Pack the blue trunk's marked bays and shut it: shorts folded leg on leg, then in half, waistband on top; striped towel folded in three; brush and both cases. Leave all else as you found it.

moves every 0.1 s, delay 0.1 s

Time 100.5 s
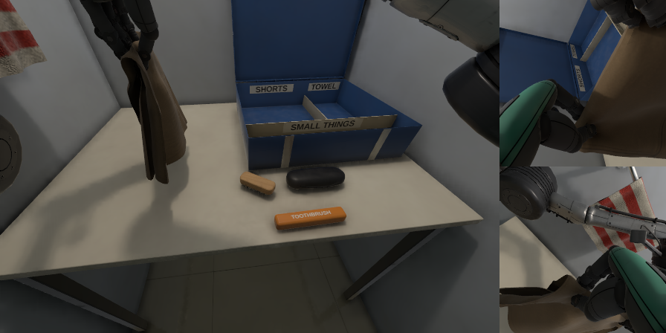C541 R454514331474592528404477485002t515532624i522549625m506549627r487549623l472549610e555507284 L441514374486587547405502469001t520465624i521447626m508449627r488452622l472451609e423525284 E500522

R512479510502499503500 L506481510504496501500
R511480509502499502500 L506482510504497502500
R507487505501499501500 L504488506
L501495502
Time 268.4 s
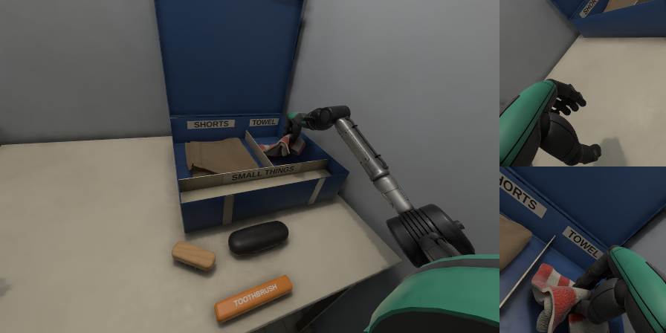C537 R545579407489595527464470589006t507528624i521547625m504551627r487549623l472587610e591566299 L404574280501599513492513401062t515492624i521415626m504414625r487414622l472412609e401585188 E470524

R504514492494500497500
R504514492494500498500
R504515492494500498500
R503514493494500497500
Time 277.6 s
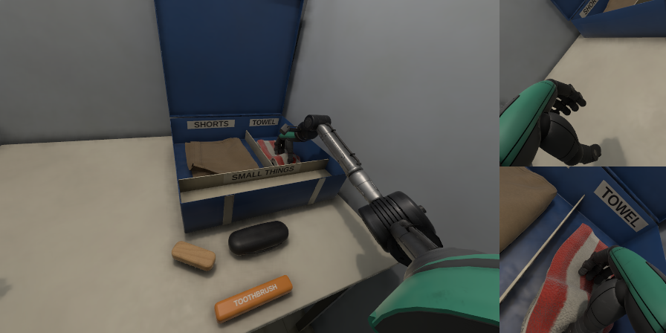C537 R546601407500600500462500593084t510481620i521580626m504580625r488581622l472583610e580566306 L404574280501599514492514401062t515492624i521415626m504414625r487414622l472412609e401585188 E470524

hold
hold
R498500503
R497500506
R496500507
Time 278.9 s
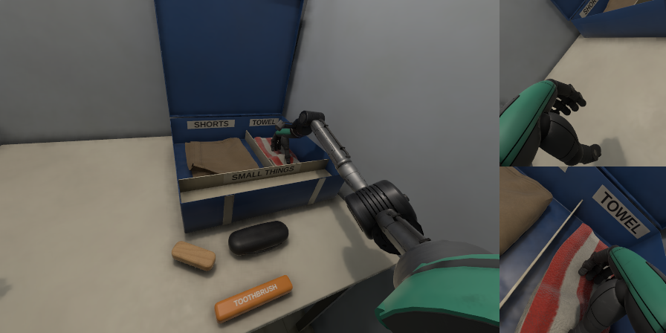C537 R542601413500600500462500593091t509474617i521580626m504580625r488581622l472583610e572563310 L404574280501599514492514401062t515492624i521415626m504414625r487414622l472412609e401585188 E470524

R497500507
hold
hold
hold
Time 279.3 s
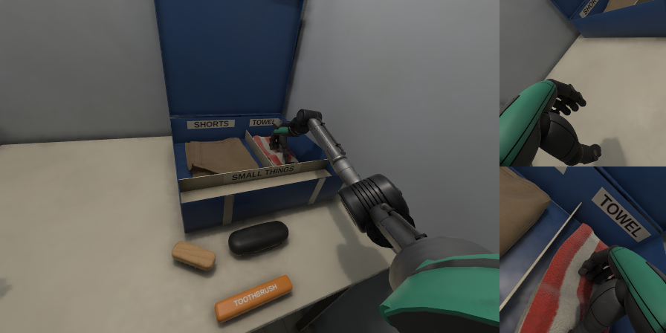C537 R541601415500600500462500593091t509474617i521580626m504580625r488581622l472583610e569561312 L404574280501599513492514401062t515492624i521415626m504414625r487414622l472412609e401585188 E470524

hold
R500500500
hold
R500500501
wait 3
R500495499t506519508i500494500m500495500r500495500l501496500
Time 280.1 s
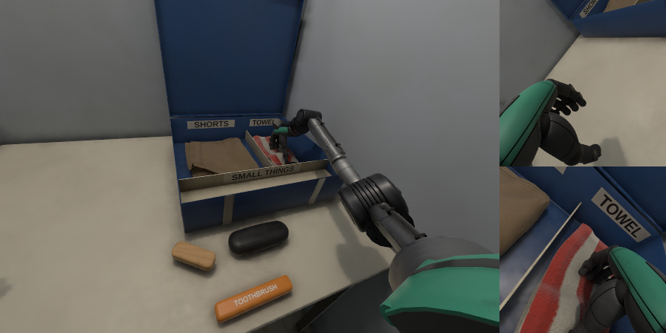C537 R541601416500600500462500593091t509474616i521580626m504580625r488581622l472583610e568561312 L404574280501599514492514401062t515492624i521415626m504414625r487414622l472412609e401585188 E470524

R500489499t506525508i500490500m500490500l501490500
R500485500i500495500m500495500r500495500
R500485500t501514501i500495499m500496500r500494500l500497499
R500485500t500512500i500497500m500498500l500498500
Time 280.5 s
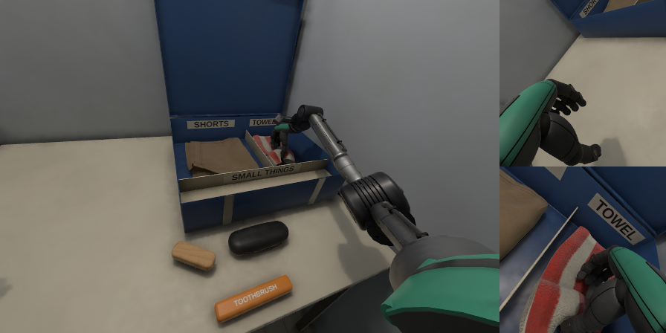C537 R541597415500600500462500593060t515498624i521573626m504573625r488575622l473574610e569560312 L404574280501599513492513401062t515492624i521415626m504414625r487414622l472412609e401585188 E470524

R500485500t500512500
R500485500t500513500l500499500
R501486499t500513500
R502489497i500499500r500499500
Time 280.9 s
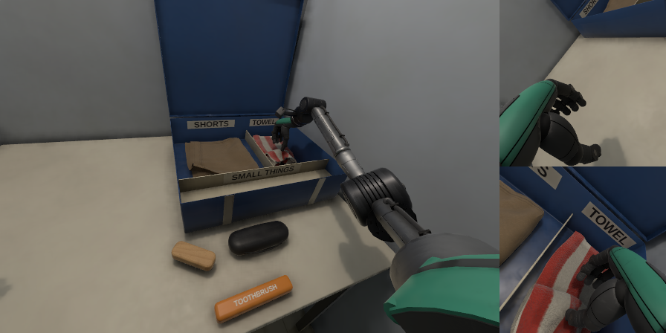C537 R541591415500600500462500593042t515513624i521570626m504570625r488571622l473572609e569558313 L404574280501599513492514401062t515492624i521415626m504414625r487414622l472412609e401585188 E470524

R503493494499500500500t501513498i500490498m500495499r500493500l500494500
R504495493t500502500i500501500m500499500r500500499l499500500
R505495493499500499500t500503500i500501500l500501500
R505495493498500499500t499500501i500505501m500502501r500503500l500503500
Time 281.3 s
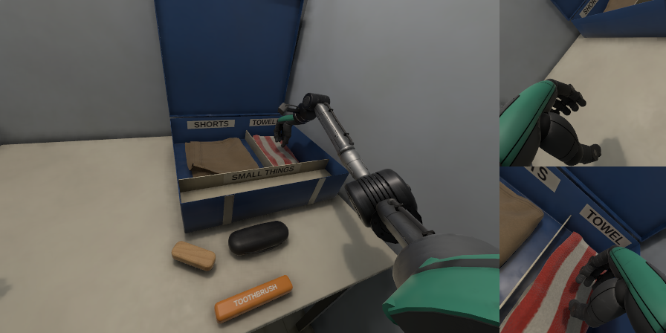C537 R542588413500600499462501593029t516523624i521567625m504568625r488568621l472570609e571558313 L404574280501599513492513401062t515492624i521415626m504414625r487414622l472412609e401585188 E470524

R504495493
R504494493499500500500i500502500
R505495493498500499500
R505495493
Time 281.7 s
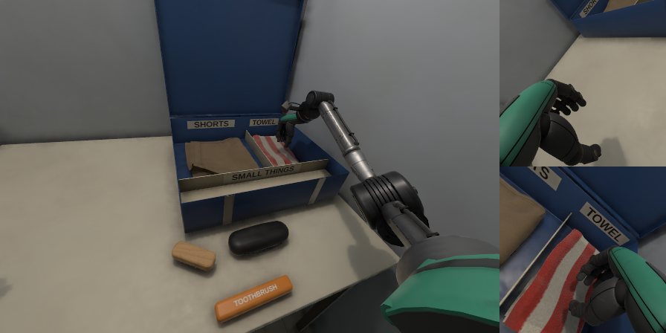C537 R544586410501600497462503593031t515524625i521570626m504570625r488570622l472572609e573558312 L404574280501599513492513401062t515492624i521415626m504414625r487414622l472412609e401585188 E470524

R504496493
R503497496499500500500
hold
hold
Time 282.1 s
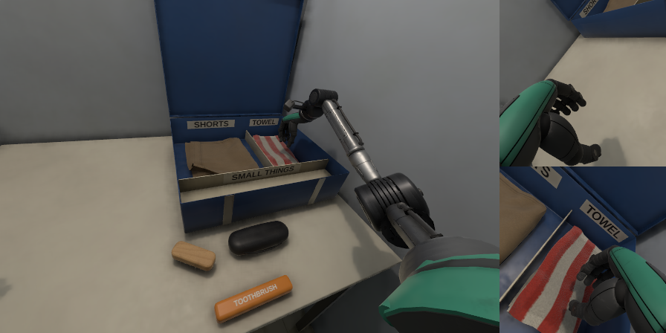C537 R546584408502600496462505593031t515524625i521570625m504570625r488570622l472572609e576558311 L404574280501599514492514401062t515492624i521415626m504414625r487414622l472412609e401585188 E470524

hold
R499488498501500500500t500498500i500502500m500502500r500502500l500502500
R499475497503500501500t500492500i500508500m500508500r500508500l500508500
R499468496504500502500t500492500m500508500r500508500l500508500
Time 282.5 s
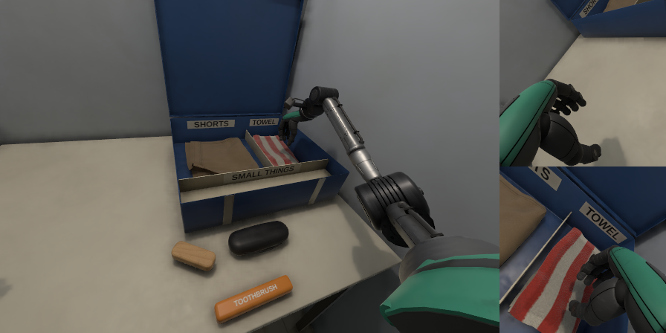C537 R545581408502600496462504593034t515523625i521571625m504571625r488571622l472574609e575558311 L404574280501599513492513401062t515492624i521415626m504414625r487414622l472412609e401585188 E470524

R498471495503500502500
R496477493
R494482490
R492485488
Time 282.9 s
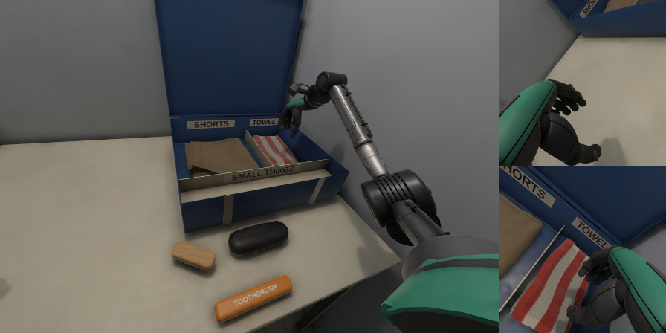C537 R544570406500600500462500593047t515516625i521578625m504578626r488578622l472581609e577556311 L404574280501599513492514401062t515492624i521415626m504414625r487414622l472412609e401585188 E470524

R492486488
R492486488e506497499
R493486489e505496499
R496491493
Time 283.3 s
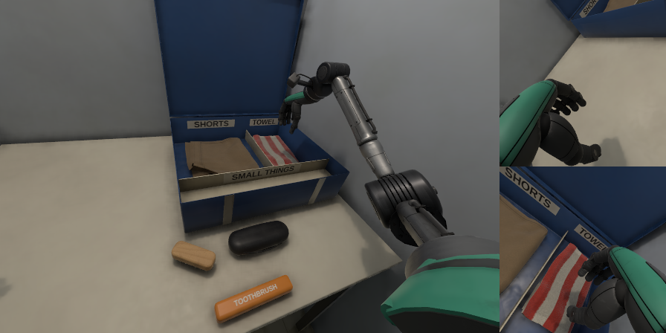C537 R541564401500600500462500593047t515516625i521578625m504578626r488578622l472581609e579555310 L404574280501599513491513401062t515492624i521415626m504414625r487414622l472412609e401585188 E470524

R498496497500500500500
hold
R500500500
B499500500
B493501499
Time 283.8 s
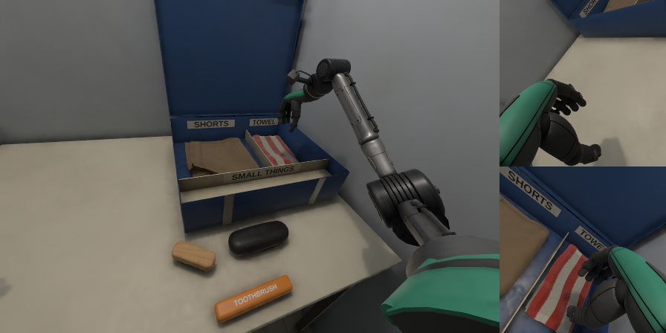C537 R540563400500600500462500593047t515516625i521578625m504578626r488578622l472581609e580555310 L404574280501599513492513401062t515492624i521415626m504414625r487414622l472412609e401585188 E470524

B480503497
B465506494
B452508492
B444509491
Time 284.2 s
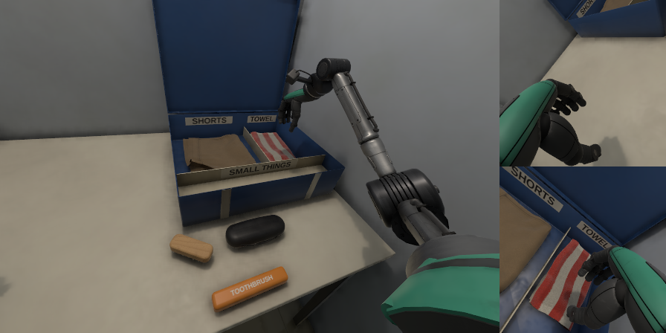C537 R540564399500600499462501593047t515516625i521578625m504578626r488578622l472581609e580554309 L404574280501599513491513401062t515492624i521415626m504414625r487414622l472412609e402585187 E470524

B439509491
B439509491
B442509491
B449509491
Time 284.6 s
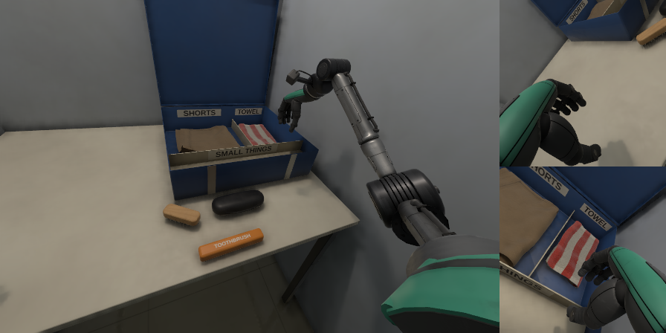C537 R540563400500600500462500593047t515516625i521578625m504578626r488578622l472581609e580555310 L404574280501599513492513401062t515492624i521415626m504414625r487414622l472412609e401585188 E470524

B459507493
B472504496
B486502498
hold
